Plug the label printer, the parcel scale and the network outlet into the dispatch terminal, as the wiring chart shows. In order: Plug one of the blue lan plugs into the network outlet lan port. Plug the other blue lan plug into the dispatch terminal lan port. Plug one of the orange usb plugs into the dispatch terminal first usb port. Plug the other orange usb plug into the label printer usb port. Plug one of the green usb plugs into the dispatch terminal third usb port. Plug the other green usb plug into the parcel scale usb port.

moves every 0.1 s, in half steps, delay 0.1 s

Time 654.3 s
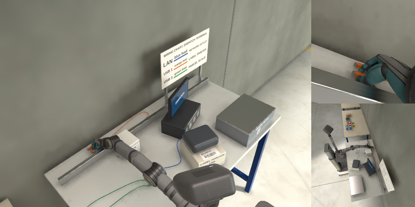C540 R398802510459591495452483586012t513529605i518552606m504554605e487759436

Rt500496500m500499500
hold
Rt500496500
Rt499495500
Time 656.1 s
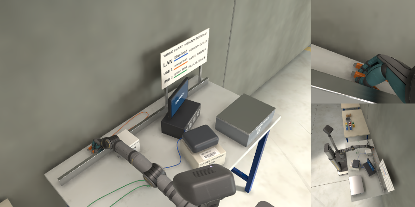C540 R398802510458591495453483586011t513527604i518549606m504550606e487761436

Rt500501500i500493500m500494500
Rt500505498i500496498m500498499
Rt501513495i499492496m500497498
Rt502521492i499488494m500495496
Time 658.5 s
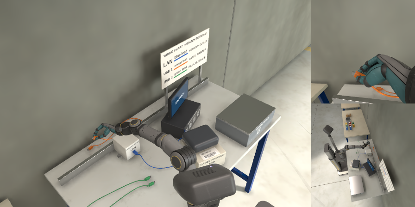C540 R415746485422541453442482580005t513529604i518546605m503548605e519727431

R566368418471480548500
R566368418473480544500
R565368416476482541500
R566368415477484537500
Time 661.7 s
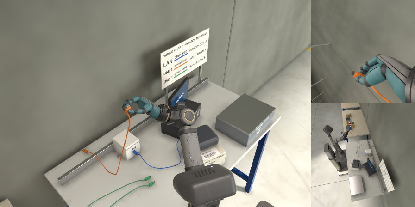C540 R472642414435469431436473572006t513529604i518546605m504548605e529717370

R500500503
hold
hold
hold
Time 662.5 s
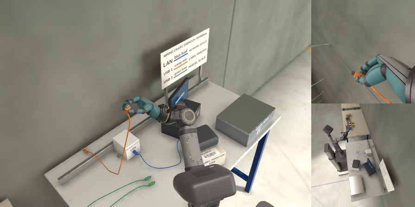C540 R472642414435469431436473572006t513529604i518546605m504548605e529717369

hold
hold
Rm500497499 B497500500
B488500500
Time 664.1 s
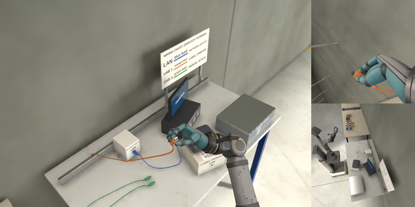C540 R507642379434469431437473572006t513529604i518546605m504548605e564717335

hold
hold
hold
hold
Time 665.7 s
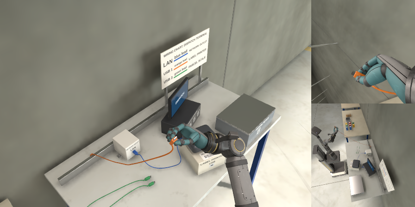C540 R506642380434469431436473572006t513529604i518546605m504548605e564717335

hold
R500496503
R500496503e500494497
R500494503e500492497
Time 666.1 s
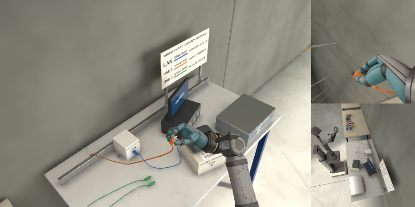C540 R506641380434469431437473572006t513529604i518546605m504548605e564717335

R500494503e500492497
R500494503e499492499
R500492503e500494500
R500492503e500492500
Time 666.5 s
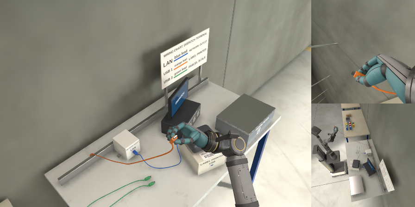C540 R506640380434469431437473572006t513529604i518546605m504548605e564716335

R500492503e500492500
R500490503e500492500
R500490503e500490500
R500490503e500490500
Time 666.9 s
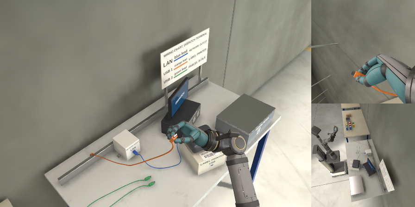C540 R506639380434469431436473572006t513529604i518546605m504548605e564714335

R500490503e500490500
R500488503e500490500
R500488503e500488500
R500488503e500488500
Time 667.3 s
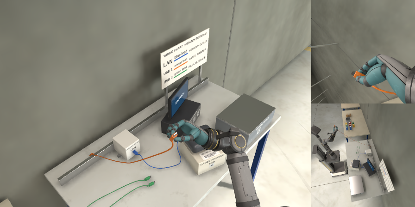C540 R506638379434469431436473572006t513529604i518546605m504548605e564713335

R500488503e500488500
R500486503e500488500
R500486503e500486500
R500486503e500486500
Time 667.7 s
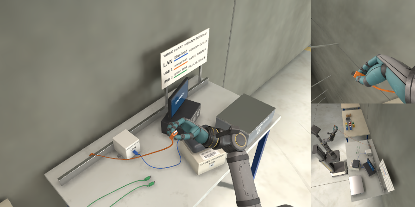C540 R506635380434469431437473572006t513529604i518546605m504548605e564711335

R500486503e500486500
R500486503e500486500
R500484503e500486500
R500484503e500484500
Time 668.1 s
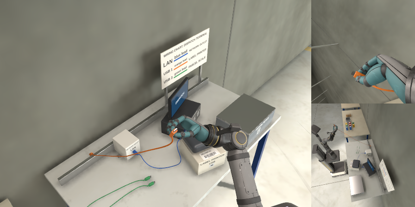C540 R506633379434469431436473572006t513529604i518546605m504548605e564708335

R500484503e500484500
R500484503e500484500
R500486503e500484500
R500484503e500486500
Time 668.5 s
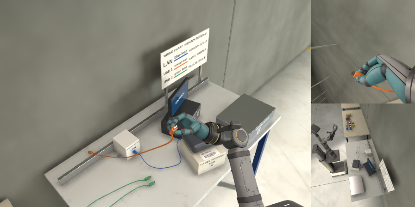C540 R506631379434469431436473572006t513529604i518546605m504548605e564706335

R500484503t503514495i499491497e500484500
R500484503e500484500
R501484504e500484500
R500484503e500484500
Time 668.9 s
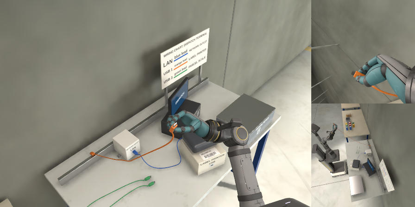C540 R506628379434469431436473572006t513529604i517546606m504548605e564704335

R500484503e500486500
R498484504e500486500
R498484504e500486500
R498484504e500484500
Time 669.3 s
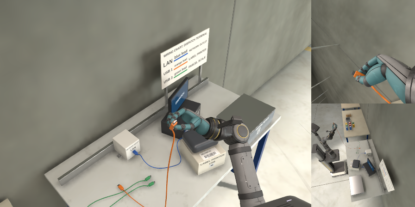C540 R506626379434469431436473572006t514529604i517547606m504548605e564702335

R500486503e500484500
R500486503e500486500
R500486503e500486500
R500486503e500486500
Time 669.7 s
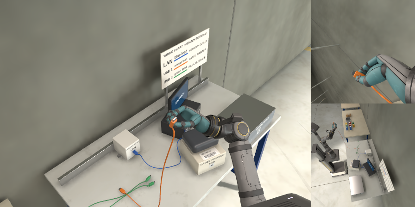C540 R506624379434469431436473572006t514529604i517547606m504548605e564699335

R501486504e500486500
R500486503e500486500
R500486503e500486500
R500486503e500486500
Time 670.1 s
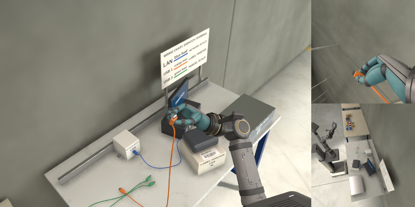C540 R506622380434469431437473572006t514529604i517547606m504548605e564697335

R500486503e500488500
R500488503t501514495e500488500
R500488503e500488500
R498488504e500488500
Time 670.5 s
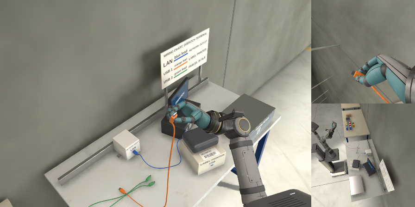C540 R506620379434469431437473572006t513529604i517547606m504548605e564695335

R500488503e500490500
R500490503e500490500
R500490503e500492500
R500490503e500492500
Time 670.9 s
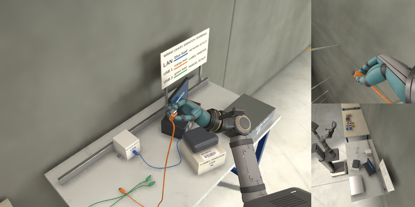C540 R506618379434469431437473572005t513529604i517547606m504548605e564694335

R498490504e500492500
R500492506e500492500
R500492506
R501494504
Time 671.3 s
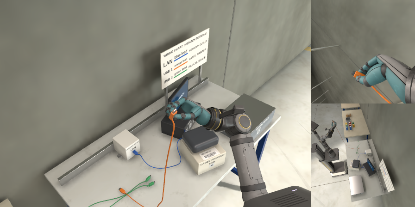C540 R506617380434469431437473572005t513529604i517547606m504548605e564692335

R500494503
R500494503e499494499
hold
R500496503
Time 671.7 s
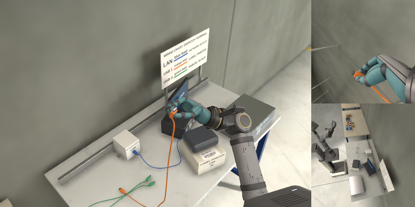C540 R506616380434469431437473572005t513529604i517547606m504548605e564691335

hold
R500496503
hold
hold
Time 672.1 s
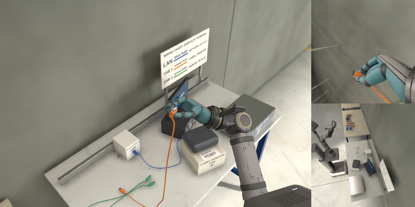C540 R506616380434469431436473572005t513529604i517547606m504548605e564691335

hold
hold
hold
hold
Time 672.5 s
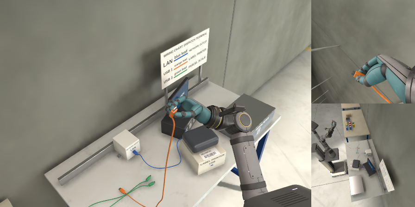C540 R506616380434469431436473572005t513529604i517547606m504548605e564691335

hold
Rt501513496i500490496m499497499
R498506510499500499500
R493526528496498493500
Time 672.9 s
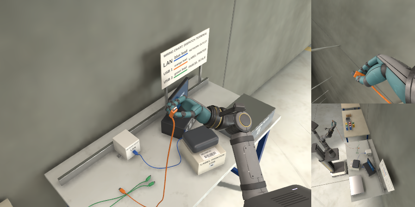C540 R506616380434469431436473572006t513529604i518546606m503548605e564691335

R488552552489496485500
R484584574481494474500
R483608591475492463500
R484624598471490453500t501515494
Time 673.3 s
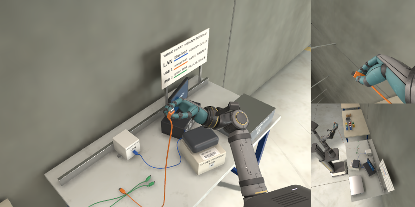C540 R505624387433471431433483572006t513529604i518546606m503548605e564690337

R484634601468490450500t502517493i499489495m501495498
R484640601467490449500t502519492i498487494m501495497e499482558
R486644600468490450500m501494497e497484562
R487646596467490452500m500494497
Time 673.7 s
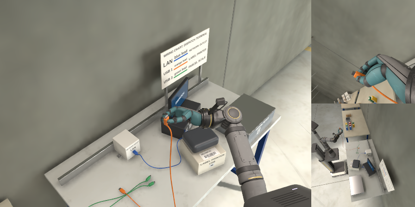C540 R502645402430477432429513569005t512530604i517546605m504548605e565688344

R490648593468490453500i501486494
R493650587467492455500
R494650582468492456500
R494644573469494458500i497488495
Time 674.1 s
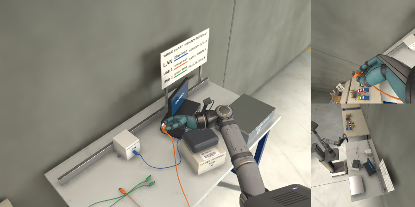C540 R500671418429482432433545559005t512529604i520545605m503548605e566686358

R496632564473494462500
R499614555477496466500
R501592543481498474500
R500560527t504519493i500486494
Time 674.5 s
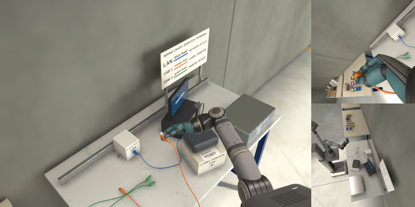C540 R500688426428486432441562551005t512530604i517546606m503548605e567686366

R499530514495500491500
R498510504499500496500t503515495i499489495m500496498
Rt502513496i496492497
Rt502514495i496493497
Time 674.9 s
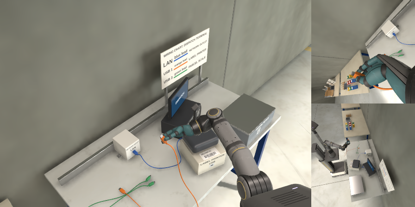C540 R500694429427488432444568548006t512528604i519545605m503548605e567687370

Rm500497499
Ri499491496
hold
hold
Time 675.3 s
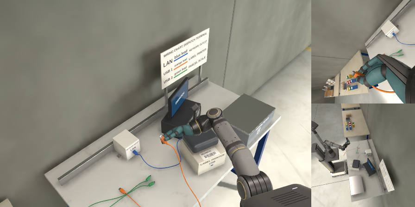C540 R500694429427488432444568548006t513529604i517546606m503548605e567687370

hold
R500500500
hold
B501495500
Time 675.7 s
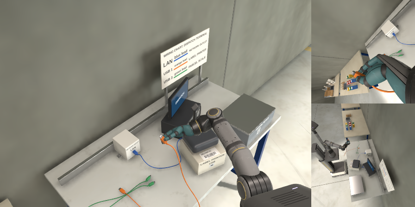C540 R500694428427488433444568548006t513529604i517546605m503548605e567687370

B504487500
B508477500
B512468500
B515459500
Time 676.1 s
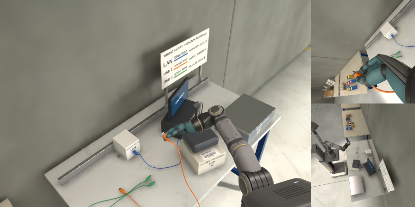C540 R503694436427488433444568548006t513529604i517546605m503548605e571687377

B518452500
B520445500
B522439500
B523434499
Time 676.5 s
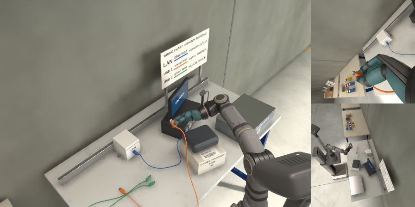C540 R511694453427488433444568548006t513529604i517546605m503548605e578687392

B524431499
B525430500
B526430500
B525431500
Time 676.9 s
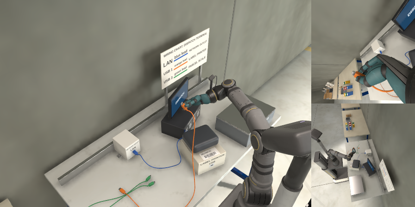C540 R526694483427488433444568548006t513529604i517546605m503548605e593687424

B524434500
B522438500
B520443499
B518450499
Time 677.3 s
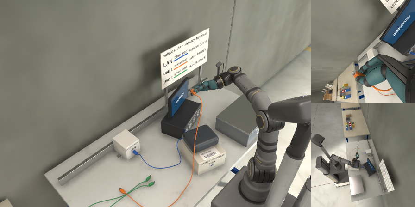C540 R537694505427488433444568548006t513529604i517546605m503548605e602687443

B515458500
B512466500
R497498497 B509475500
B506485500
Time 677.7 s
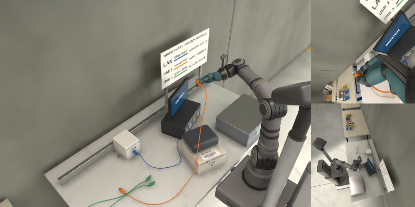C540 R544694521427488433444568548006t513529604i517546605m503548605e611687460

hold
hold
hold
hold
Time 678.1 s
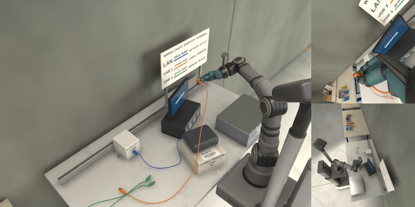C540 R545694523427488433444568548006t513529604i517546605m503548605e612687464

hold
R499528514495500491500
R499560525488498484500
R500602541481498474500
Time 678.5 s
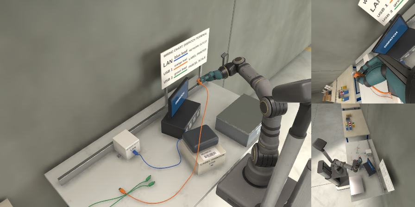C540 R545697524427489433446570547006t513529604i517546605m503548605e612687466

R498630551475498466500
R499648555473498462500
R498658557471498459500t502515495i499488495m501495498
R499664555472498458500t502517494i499487495
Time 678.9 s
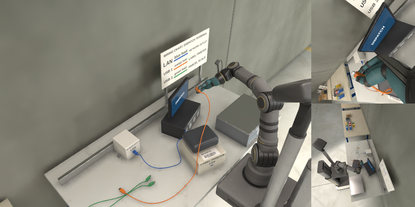C540 R545718532426493433460585535005t513529604i517546605m503548605e613691478

R498668551472498458500t502519493i500486494m501494497
R501668545475500458500i500486494
R505670541475500458500
R511670536475502458500
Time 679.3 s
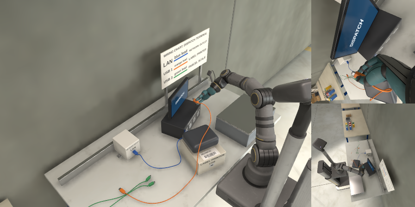C540 R545745540426500433480596522005t512529604i517546605m504548605e610699492

R516670532475502458500
R519668526476504459500
R520662522479504462500
R516648515483504470500
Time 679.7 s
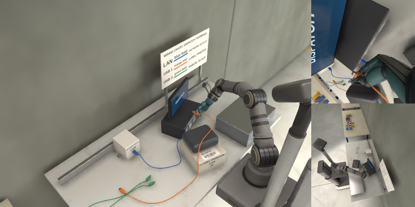C540 R547771545426507433501600508005t512529604i516546605m504548605e606710504

R514630509486502475500
R508606506489502483500
R506582503493502487500
R503554500t502513495i500490496m500497499
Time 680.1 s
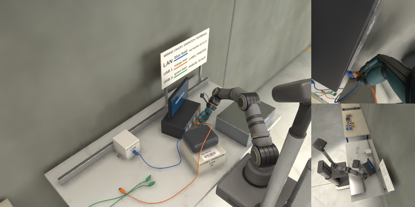C540 R549788546426510433512599502005t512529604i516546605m504548605e604718509

R503528500
hold
hold
hold
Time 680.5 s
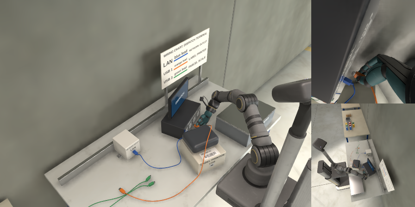C540 R550793546426512434515599501006t512529604i517546605m504548605e603721511

hold
R494502503502492496500
R488506505502484490500
R483508508503476486500
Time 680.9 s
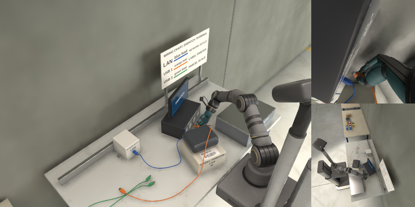C540 R549794546428513432516599502006t512529604i517546605m504548605e602722511

R481510509505476485500
R484510509505482487500
R487508507
R490500504
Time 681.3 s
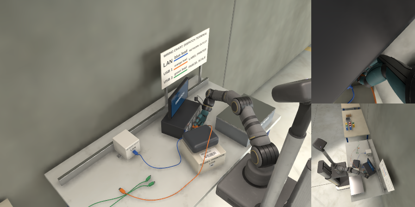C540 R547796547437520425523597506006t512529604i517546605m504548605e597728512

R494492503
R497498503
R497504503
R497502503
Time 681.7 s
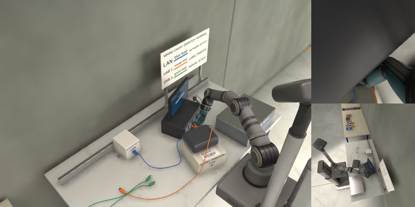C540 R546795548437520425523597507005t512529604i517546605m504548605e597728512

R496494501
R496498501
R497504503t504516495i500489496m500495498
R497502506t504517494i500488495
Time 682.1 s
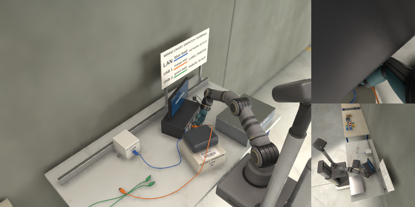C540 R546795548437520425523597507005t511529604i517546605m504548605e597728512

R498496507t505519493i500487494m500494497
R500496508500502500500
R500500508500508500500
R500502506500516500500
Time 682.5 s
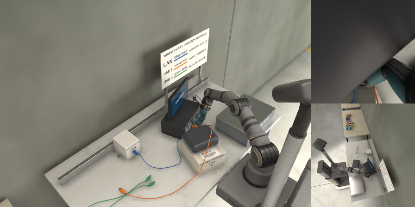C540 R546795548437520425523597506005t511529604i517546605m503548605e597729513

R497500500500524500500
R495498494500530500500
R493498493500530500500
R493498495500520500500
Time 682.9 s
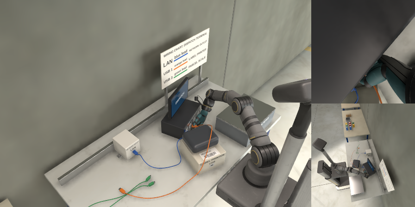C540 R545795548428520434524597503005t511529604i517546605m503548605e599724511

R494500500500506500500
R494500503500498500500
hold
hold
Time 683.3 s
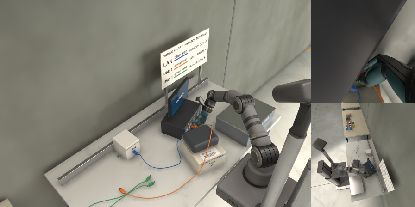C540 R545795548426520436524597502005t511529604i517546605m503548605e599723510

hold
hold
R493500504t508529485i499480489m501492496
R491500505t509537477i498474484m501488494
R487498507500502497500t509538476
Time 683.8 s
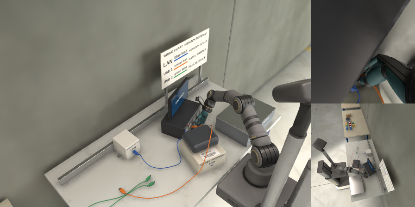C540 R545795548426520435524597502004t511530604i517545605m503548605e599723511

R485496508497504494500i498473483m501486493
R483496508493506490500
R483494508493506487500m500485492
R483494508495508488500t512536477m497484491
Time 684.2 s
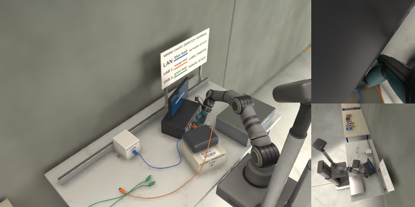C540 R544795548426521436528596499003t509532603i518546605m506549605e597725511

R481494506496508493500
R483498505496508496500i498472483m504487494
R483498505499506499500
R484498506500502500500t510536477i498472483m503485492
